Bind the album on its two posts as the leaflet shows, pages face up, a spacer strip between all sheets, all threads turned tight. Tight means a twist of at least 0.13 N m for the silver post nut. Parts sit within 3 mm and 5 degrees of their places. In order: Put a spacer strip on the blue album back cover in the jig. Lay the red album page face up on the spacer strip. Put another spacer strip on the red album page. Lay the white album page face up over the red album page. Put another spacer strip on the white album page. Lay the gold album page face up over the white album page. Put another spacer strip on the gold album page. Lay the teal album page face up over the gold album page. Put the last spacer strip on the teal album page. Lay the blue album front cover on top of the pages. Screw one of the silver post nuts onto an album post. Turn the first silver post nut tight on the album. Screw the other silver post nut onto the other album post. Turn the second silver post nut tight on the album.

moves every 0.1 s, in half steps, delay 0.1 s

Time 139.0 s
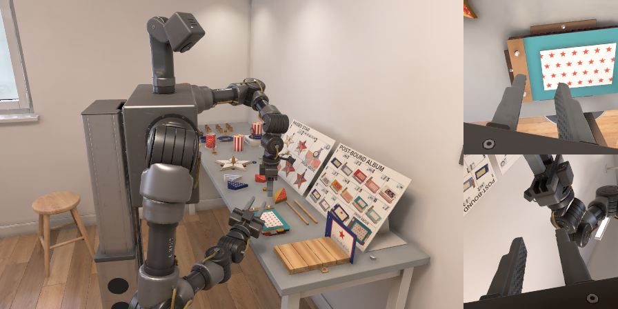C520 R525641516543466583410475536032e458657406 L541656561500600500492500400032e522562613

L597484415500564500500
L600492412500564500500
L600494410500564500500
L600494410500564498500
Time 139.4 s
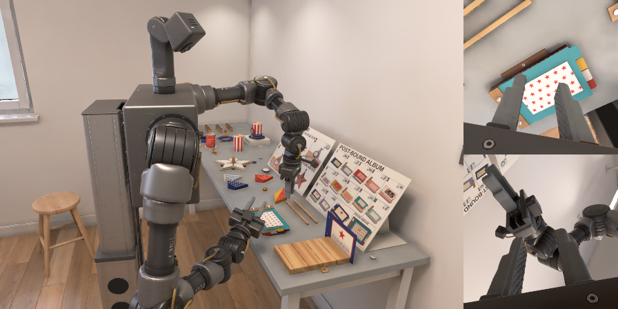C520 R525641516544466583410475537032e458657406 L559652545499600500450500413032e533558594

L600494410500564498500
L600494412500564498500
L597494415500562498500
L587494425500554498500
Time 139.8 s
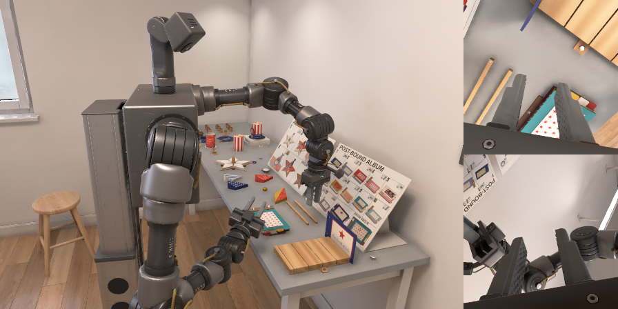C520 R525641516544466583410475537032e458657406 L578651528499600500418499442032e540557568

L566496444500540498500
L540498467500524498500
L518498488500512498500
R498500502500500498500
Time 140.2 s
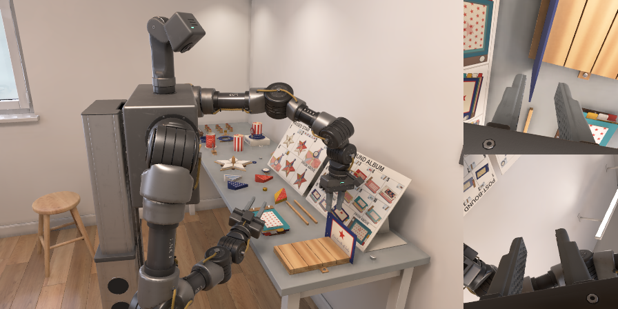C520 R525641516544466583410475536032e458657406 L592650515499600500405499468032e541559545

L500500502
R500500500
L500502498
L500510500
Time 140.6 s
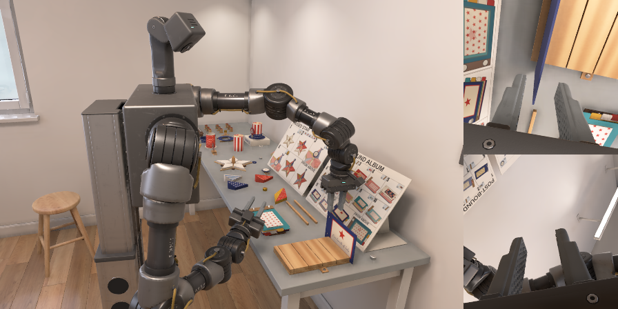C520 R525641516543466583410475537032e458657406 L592649515500600500405500470032e541559544

L500520502
L500534502500498500500
L500544500
L500540500
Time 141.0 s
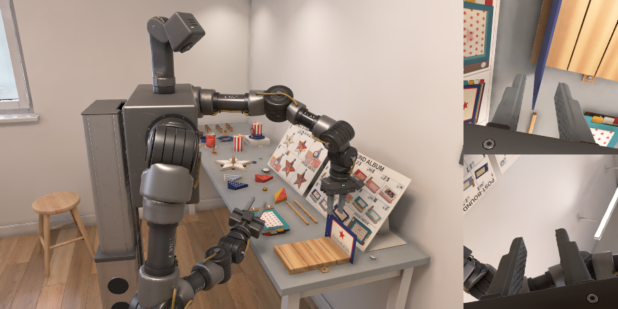C520 R525641516543466583410475537032e458657406 L592653515500600500405500470032e541562543

L500530500
L502514502
L500508500
hold
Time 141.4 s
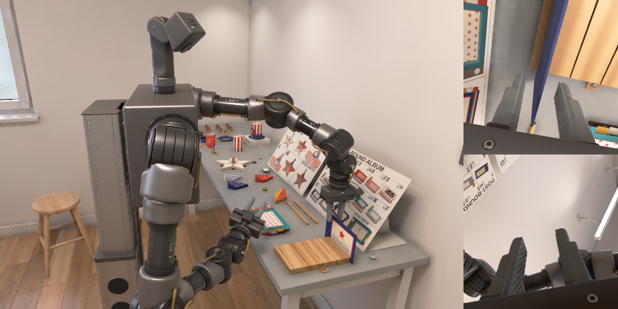C520 R525641516543466583410475537032e458657406 L592659515500600500405500469032e540567542

hold
hold
L500498500500500500468
hold
hold
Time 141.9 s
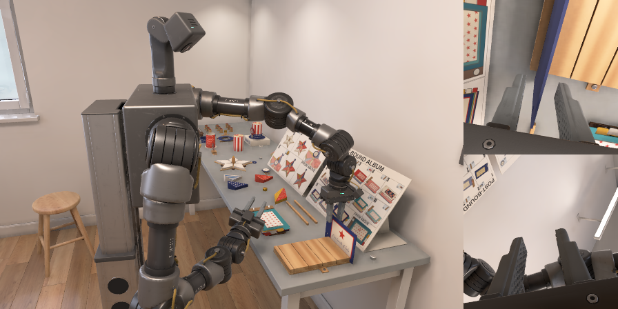C520 R525641516543466583410475537032e458657406 L592660515500600500405500469032e540567542

hold
hold
hold
L500494500
L500482500
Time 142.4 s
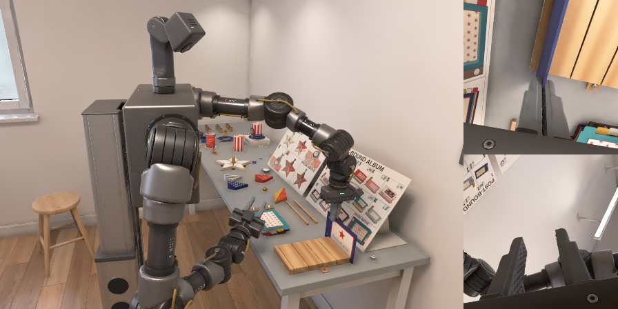C520 R525641516543466583410475537032e458657406 L592660515500600500405500469001e540567542

L500456500
L498426500
L496398503
L493382507498502500500
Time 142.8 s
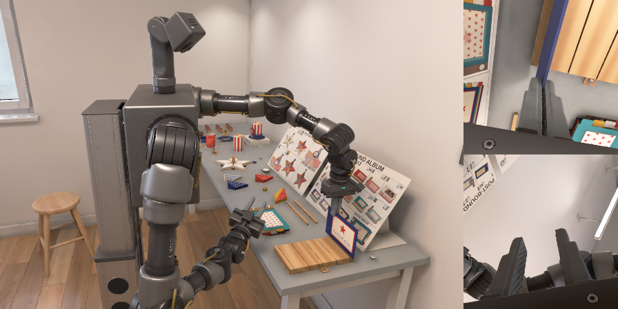C520 R525641516543466583410475537032e458657406 L592652515500600500405500469001e541561544

L480390522495508503500
L459420547489518506500
L435454572482526512500
L417480595477534515500e473464659
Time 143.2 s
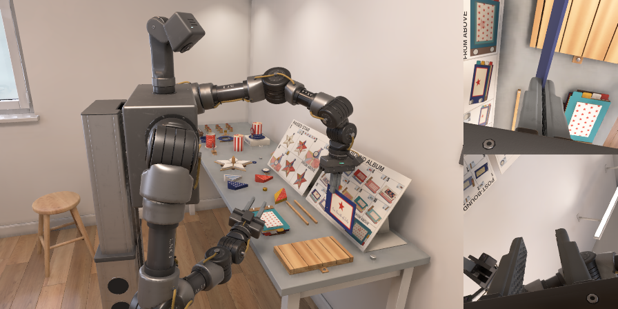C520 R525641516543466583410475536032e458657406 L588632519499600497403498475001e539545555

L406492607473538518500
L402496608473538518500
R500498502 L401496606473538518500
R504496507 L401496606473540518500
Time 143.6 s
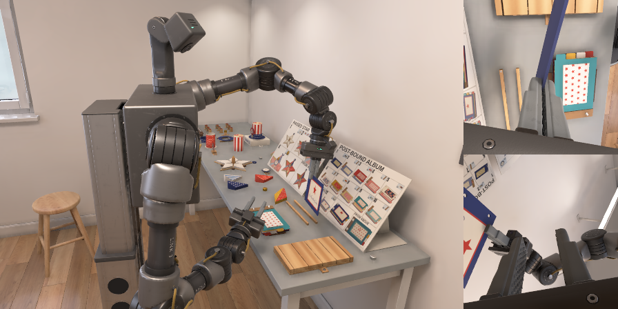C520 R525641516543466583410476536032e458657405 L572629538486598483401486499001e533540585

R511490522 L405498603475540517500
R519482543500498500500 L414498597477536517500
R528476556 L432498577480528514500
R531474563 L457500548487516509500
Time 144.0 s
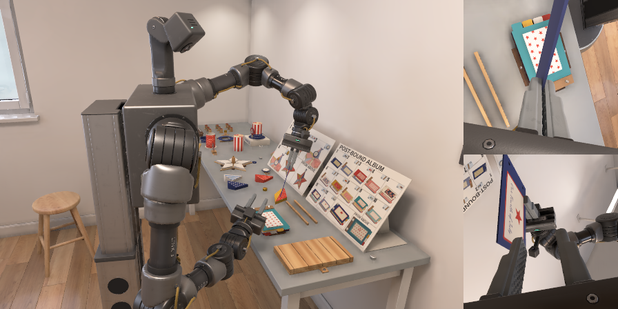C520 R527639520543466584410476536032e461658410 L554628558471592473406478527001e522539606

R528476556 L478502523495508505500
R521480543 L491500508
R513488524
R506494511
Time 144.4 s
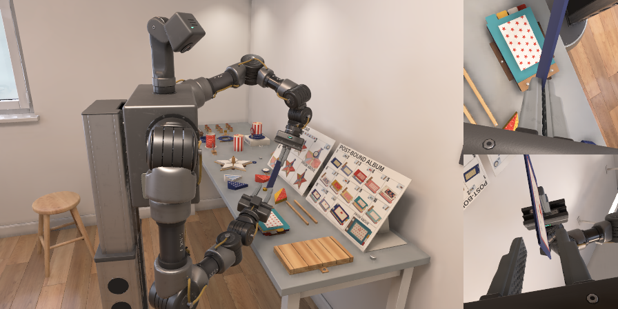C520 R532635531542466584410476536032e467659420 L548628565465589470410476536001e519539610

hold
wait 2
R500500500500500500468
hold
hold
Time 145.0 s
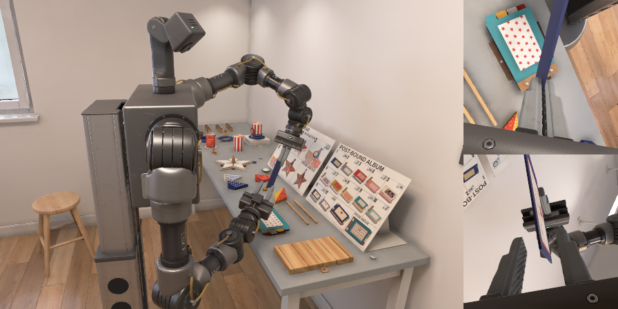C520 R533634533542466584410475536032e468659422 L548628565464589470410476536001e519539610

hold
hold
hold
hold
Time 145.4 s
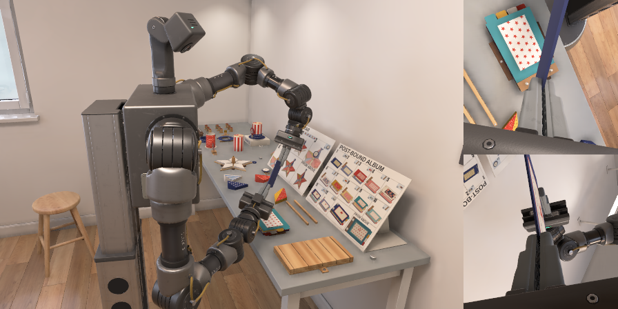C520 R533634533542466584410476536001e468659422 L548628565464589470410476536001e519539610

hold
L500500500500500500529
hold
hold
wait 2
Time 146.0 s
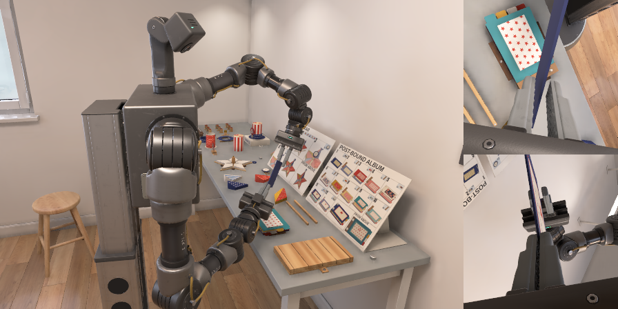C520 R533634533543466584410476536001e468659422 L548628565464589470410476536021e519539610

hold
L500498500500500500540
L502494502500500500540
R500504498501500506500 L507484505500500500540
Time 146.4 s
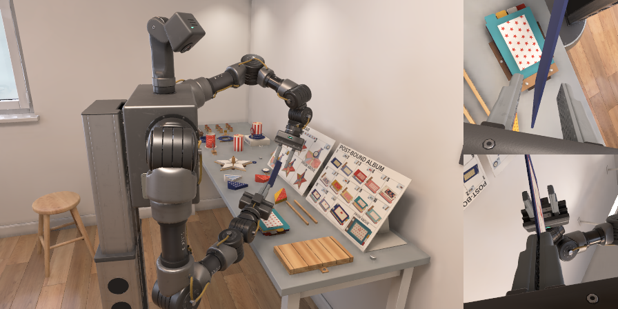C520 R533634533543466584410475536001e468659422 L548628565464589470410476536044e519539610

R501510496503498514500 L512468510500500500540
R503520493504498528500 L515460511500500500537
R504530489505496544500 L512466510
R503538487508494558500 L506482507
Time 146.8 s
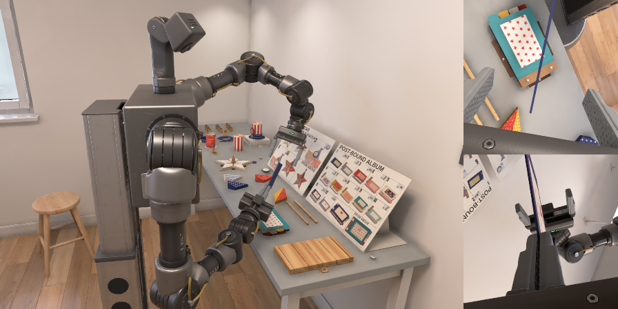C520 R534636532545469584412467534001e466659422 L550623567464589470410476536102e519535609

R505542487509494563500
R505546487507494566500 L494516501
R503546487507494564500 L485544499
R503546485507494564500 L473578495
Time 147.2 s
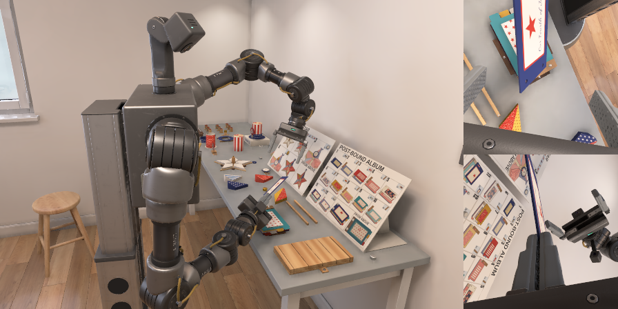C520 R534644530551484585432433529001e459659422 L551621568464589470410476536110e519534608

R502546487507494564500 L464604495
R501548485507494566500 L456622495
R500546488507494564500 L454626495
R502548487505496556500 L458618494498500498500
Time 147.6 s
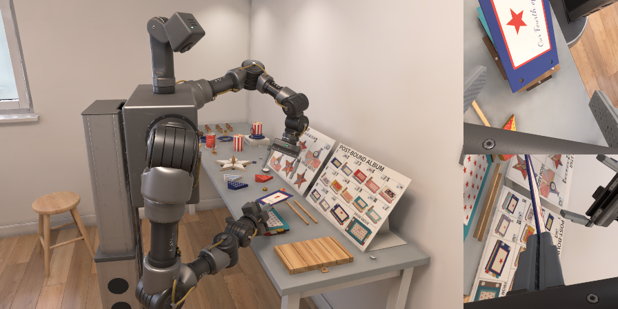C520 R535654527550503586467408522001e457659421 L544640567464588470410475536110e519547613

R500550490505498544500 L464602495
R500548492504498528500 L473576497
R500538498502498512500 L484542499
R500524500 L494518499
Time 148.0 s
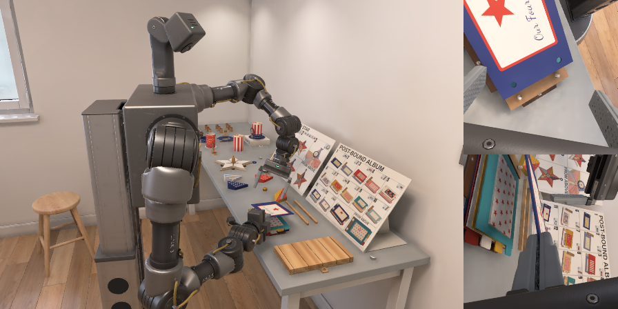C520 R535663525546515588497402519001e459659419 L537660566464588469410476536110e519561615

R498512500
hold
hold
hold
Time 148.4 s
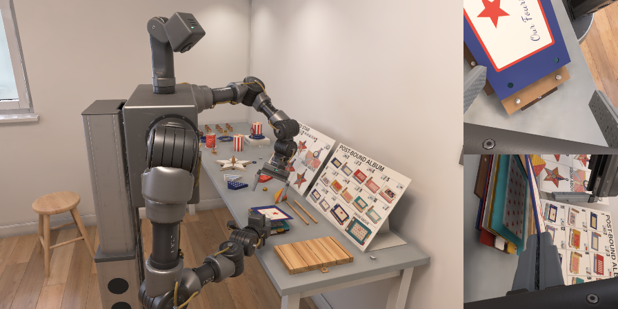C520 R535667525545515588498402518001e460659418 L536663566465588469410476536110e519562616

R498500509
R495500517
R492502528
R490506533
R493508524
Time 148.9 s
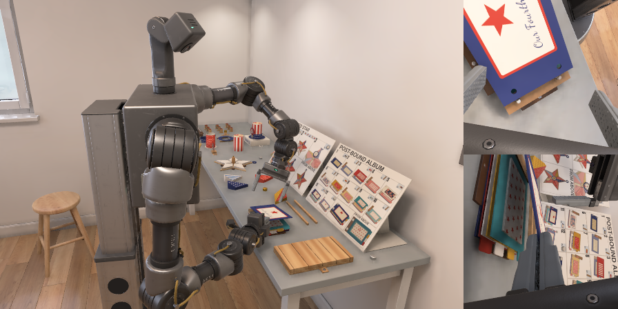C520 R534667528545515588498402518001e459659421 L536663566465588469410476536110e519562616

R496510511
R498510502
R498512500
hold
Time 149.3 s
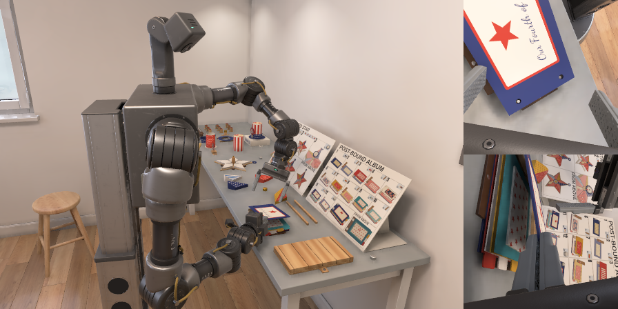C520 R533669531545515588497402518001e459659424 L536663566465588469410476536110e519562616

R500506500
hold
R500500500
hold
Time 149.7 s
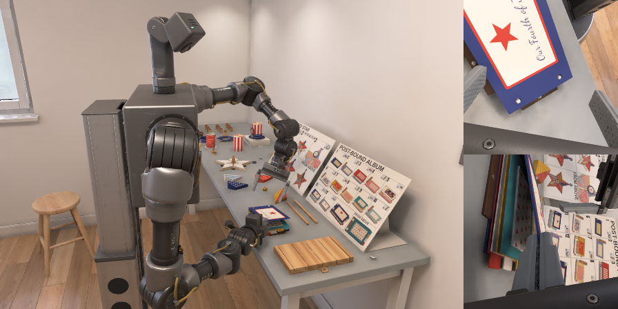C520 R533670531545515588498402518001e459659424 L536663566465588469410476536110e519562616

hold
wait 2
R500500500500500500540 L502494500505492497460
R500500500500500500540 L502486502513482493460
R500498500500500500540 L505474503524468487460e483470516
